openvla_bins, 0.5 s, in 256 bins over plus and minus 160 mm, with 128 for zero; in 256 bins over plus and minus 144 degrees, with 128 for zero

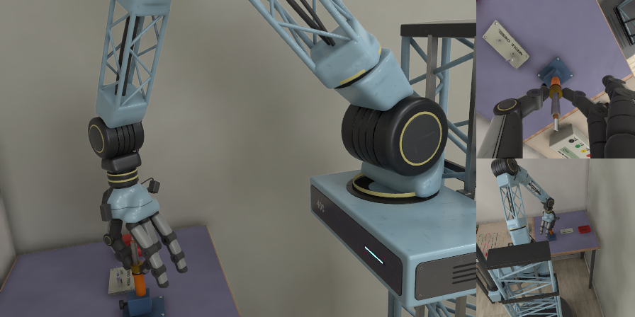R -214 218 959, 8 96 28, 86 7 -50, 20, tips 0 -23 175, 30 95 177, 0 21 178, -30 94 176. Camera 591, -7 -96 -29

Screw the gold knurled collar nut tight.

128 128 129 128 129 128 48 128 124 128 128 128 128 128 131 128 128 128 128
